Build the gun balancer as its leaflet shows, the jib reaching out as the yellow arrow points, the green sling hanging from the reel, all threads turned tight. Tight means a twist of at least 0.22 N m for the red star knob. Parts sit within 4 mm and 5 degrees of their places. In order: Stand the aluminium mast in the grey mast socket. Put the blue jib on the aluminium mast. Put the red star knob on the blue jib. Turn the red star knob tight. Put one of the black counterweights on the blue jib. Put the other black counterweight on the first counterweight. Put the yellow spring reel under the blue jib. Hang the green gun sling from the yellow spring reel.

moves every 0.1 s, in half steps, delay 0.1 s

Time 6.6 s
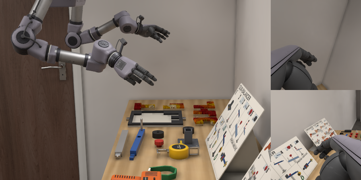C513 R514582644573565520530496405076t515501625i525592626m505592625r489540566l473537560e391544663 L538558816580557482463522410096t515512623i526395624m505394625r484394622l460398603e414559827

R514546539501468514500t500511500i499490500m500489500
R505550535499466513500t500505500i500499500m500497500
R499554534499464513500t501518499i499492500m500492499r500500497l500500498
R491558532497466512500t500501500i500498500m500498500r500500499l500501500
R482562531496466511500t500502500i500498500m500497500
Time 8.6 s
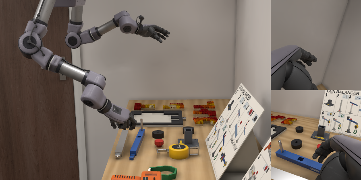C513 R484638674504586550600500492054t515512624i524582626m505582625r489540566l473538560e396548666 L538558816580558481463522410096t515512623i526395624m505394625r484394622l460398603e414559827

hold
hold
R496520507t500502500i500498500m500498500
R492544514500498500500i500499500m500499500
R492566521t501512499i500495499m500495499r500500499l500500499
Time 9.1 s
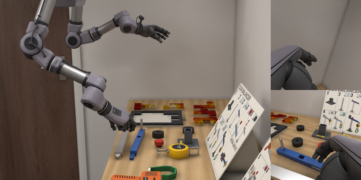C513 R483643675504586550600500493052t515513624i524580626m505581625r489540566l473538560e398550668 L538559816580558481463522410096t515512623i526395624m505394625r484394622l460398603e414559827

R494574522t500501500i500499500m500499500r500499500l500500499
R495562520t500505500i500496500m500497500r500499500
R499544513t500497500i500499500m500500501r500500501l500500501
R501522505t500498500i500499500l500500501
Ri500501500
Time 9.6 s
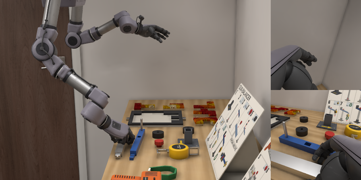C513 R483657679504586550600500493045t515517624i523577625m505578625r489540566l473538560e407555674 L538558816580558481463522410096t515512623i526395624m505394625r484394622l460398603e414559827

hold
hold
Rt500502500i500498500m500498500
Rt500505500i500495500m500494500
hold
Rt500505500i499495500m500494500
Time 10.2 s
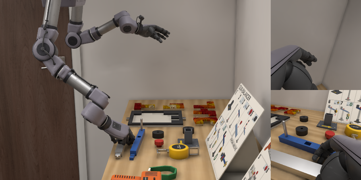C513 R482657679504586550600500493041t515519624i523575626m505574626r489540567l473538560e407555674 L538559816580558481463522410096t515512623i526395624m505394625r484394622l460398603e414559827

Rt500504500i499494500m500494500
Rt500504500i499494500m500494500
Rt500504500i499494500m500494500
Rt500504500i499494500m500499500
Rt500499500i500498500m500498500
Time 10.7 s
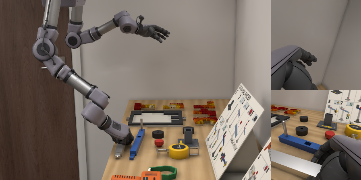C513 R483657679504586550600500493028t515524625i522567626m505567626r489540567l473538560e407555674 L538559816580558481463522410096t515512623i526395624m505394625r484394622l460398603e414559827

Rt501515496i499492497m500492496r500500498l500500499
Rt503530489i499485494m500484493r500500497l500500497
Rt505541482i498479492m500480490r500500497
R500496500m500481491r500500497
R500476500m500480491r500500497l500500498
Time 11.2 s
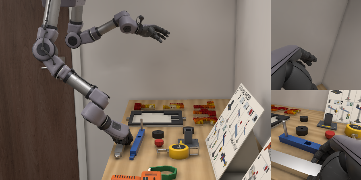C513 R482657679503586550600500493024t515527624i522565625m505565625r489540563l473538557e407555674 L538559816580558481463522410096t515512623i526395624m505394625r484394622l460398603e414559827

R501450498498498499500i498479492r500500497l500500498
R510432499491490492500r500500497l500500498
R521422501484480484500r500501497l500500498
R531422502482474480500
R536430503482472480500r500501498l500501498
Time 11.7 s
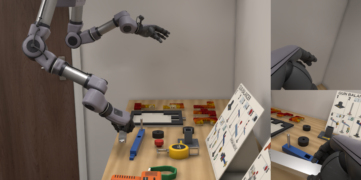C513 R486640679506591541599491506023t515527624i522565625m505565625r488541558l473538554e396550671 L538559816580558481463522410096t515512623i526395624m505394625r484394622l460398603e414558828

R541434501482474480500
R544436500480474479500r500501498l500501498
R546440501480474479500
R547444502482476480500
R550444502480476479500r500501499l500501499
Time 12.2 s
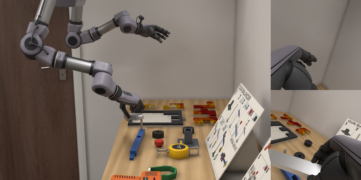C513 R498623679515595527591476533023t515527624i522565625m505565625r488542556l473539552e397549667 L538559816580558481463522410096t515512623i526395624m505394625r484394622l460398603e414559827

R551448500478476478500
R550452502478476478500
R548456501480478479500
R548458501480478479500
R551460500478476478500
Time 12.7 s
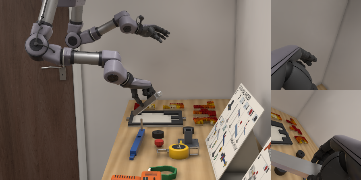C513 R512611679530595512576468557023t515527624i522565625m505565625r488543555l472540551e403550666 L538559816580558481463522410096t515512623i526395624m505394625r484394622l460398603e414559827

R550462502478476478500
R550466502478478478500
R550468502479480476500
R548472501479480476500
R549474499478478478500
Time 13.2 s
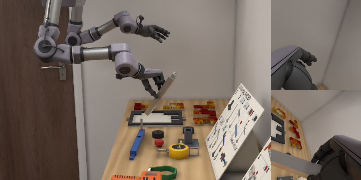C513 R526602678548588502555468577023t515527624i522565625m505565625r488543555l472540551e413553666 L538559816580558481463522410096t515512623i526395624m505394625r484394622l460398603e414559827

R549478499477478477500
R548482501477480477500
R546486501477480477500
R545490499477480477500
R543494498478482475500
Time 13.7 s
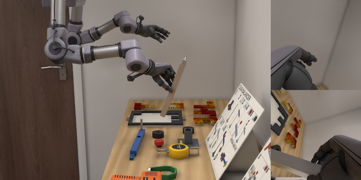C513 R540597678566575495532478592023t515527624i522565625m505565625r488543555l472540551e423555669 L538559816580558481463522410096t515512623i526395624m505394625r484394622l460398603e414559827

R542500499478482475500
R539506500477482477500
R536514498477482477500
R531522499477482477500
R522530499480486479500
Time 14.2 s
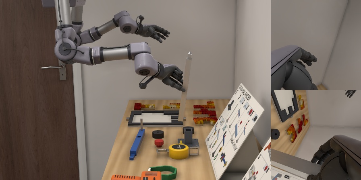C513 R551600678582557493512494599023t515527624i522565625m505565625r488543555l472540551e432555672 L538559816580558481463522410096t515512623i526395624m505394625r484394622l460398603e414559827

R512530500484488484500
R503518499
R501506498497498498500
hold
hold
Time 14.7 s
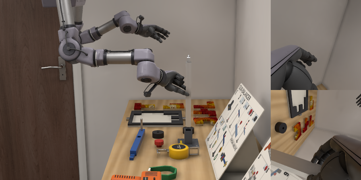C513 R553604678587550494507501600023t515527624i522565625m505565625r488543555l472540551e435555672 L538559816580558481463522410096t515512623i526395624m505394625r484394622l460398603e414559827

R500506500
R500514500500498500500
R502516501
R502514501500498500500
R500514500
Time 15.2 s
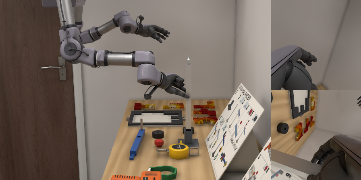C513 R553607678587550495506501600023t515527624i522565625m505565625r488543555l472540551e437555673 L538559816580558481463522410096t515512623i526395624m505394625r484394622l460398603e414559827

R500514500
R500508500
hold
hold
R498520499
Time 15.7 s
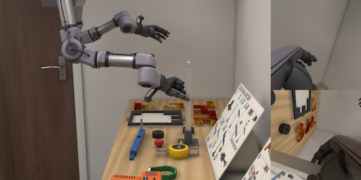C513 R553609678587550495505501600023t515527624i522565625m505565625r488543555l472540551e437555673 L538559816580558481463522410096t515512623i526395624m505394625r484394622l460398603e414559827

R498538499
R500546500498500499500
R501544498
R500536500
R500528500
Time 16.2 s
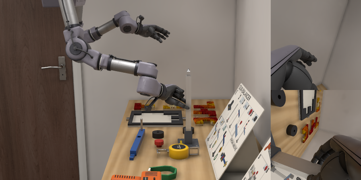C513 R553620678587549495505501600023t515527624i522565625m505565625r488543555l472540551e443555675 L538559816580558481463522410096t515512623i526395624m505394625r484394622l460398603e414559827

R500522500
R500516500
R500508500
R498506499
hold
hold
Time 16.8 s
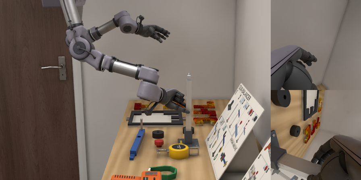C513 R553623678587549495505501600024t515527624i522565625m505565625r488543555l472540551e445554675 L538559816580558481463522410096t515512623i526395624m505394625r484394622l460398603e414558827

Rt503521494i499489497m500490496
Rt500499500i500499500m500499500
Ri500501500m500501500
R498506499
Rt500501500i500501500m500501500
R496498500t501500500i500501500m500501500
R477482500t501496500i500505500m500505500r500500501
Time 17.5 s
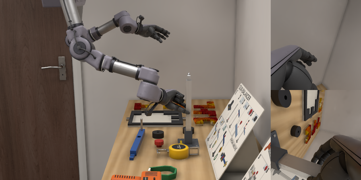C513 R553624678587549495505501600029t514524624i522568625m505567626r488543555l472540551e445554675 L538559816580558481463522410096t515512623i526395624m505394625r484394622l460398603e414559827

R458462501t501493500i501509500m500509500r500498505l500499504
R445454502502502501500t500491500i501510500m500510500r500497506l501498505
R449458504505504503500t500493500i501508500m500508500r500497507l500498507
R456468504511512509500i500504500r500499506
R462480501520518514500l500500503
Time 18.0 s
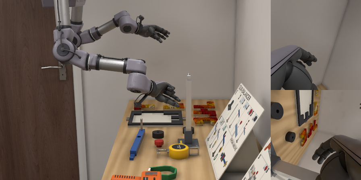C513 R540614678584553493510498599050t515514624i523579625m505579626r489539564l473537558e425556672 L538559816580558481463522410096t515512623i526395624m505394625r484394622l460398603e414558828

R467490501525522517500
R469496501524524519500l500500501
R472502500522524518500
R470504499522524518500
R470506499524524519500
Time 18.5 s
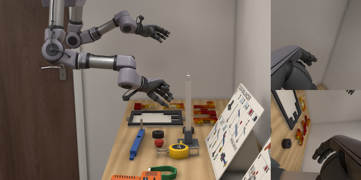C513 R531614678572568489533480592051t515514624i523579626m505580626r489540566l473538559e415556672 L538559816580558481463522410096t515512623i526395624m505394625r484394622l460398603e414559828

R470506499524524519500
R473508498524524519500
R474510496522522518500
R474510496524524519500
R473510498524524519500
